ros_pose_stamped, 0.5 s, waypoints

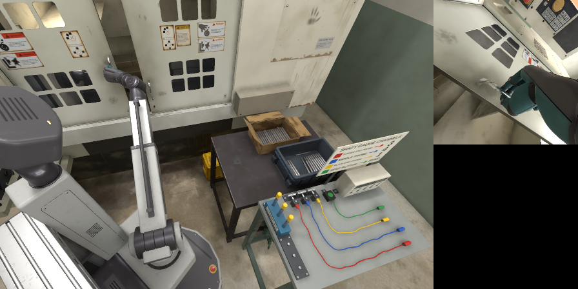R 453 727 443, 58 81 -1, -81 58 0, 4, tips 16 45 118, 24 65 123, 7 63 126, -8 28 65, -17 31 57. Base. Camera -13 -293 1020, 53 38 -76, 61 -79 3
pose: {position: {x: 0.4528, y: 0.7267, z: 0.4427}, orientation: {x: -0.324, y: 0.632, z: 0.322, w: 0.626}}
gripper: {position: 0.0040}
thumb: {thumb_x: 0.0159, thumb_y: 0.0454, thumb_z: 0.1179}
index: {index_x: 0.0243, index_y: 0.0654, index_z: 0.1232}
middle: {middle_x: 0.0070, middle_y: 0.0633, middle_z: 0.1265}
ring: {ring_x: -0.0081, ring_y: 0.0281, ring_z: 0.0648}
little: {little_x: -0.0169, little_y: 0.0309, little_z: 0.0567}
base: {forward: 0.0000, left: 0.0000, turn_left: 0.000}

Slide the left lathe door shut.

pose: {position: {x: 0.5341, y: 0.6675, z: 0.4428}, orientation: {x: -0.321, y: 0.633, z: 0.317, w: 0.629}}
gripper: {position: 0.0000}
thumb: {thumb_x: 0.0190, thumb_y: 0.0648, thumb_z: 0.1067}
index: {index_x: 0.0215, index_y: 0.0471, index_z: 0.1180}
middle: {middle_x: 0.0047, middle_y: 0.0370, middle_z: 0.1134}
ring: {ring_x: -0.0083, ring_y: 0.0283, ring_z: 0.0639}
little: {little_x: -0.0164, little_y: 0.0304, little_z: 0.0583}
base: {forward: -0.0001, left: 0.0000, turn_left: 0.000}
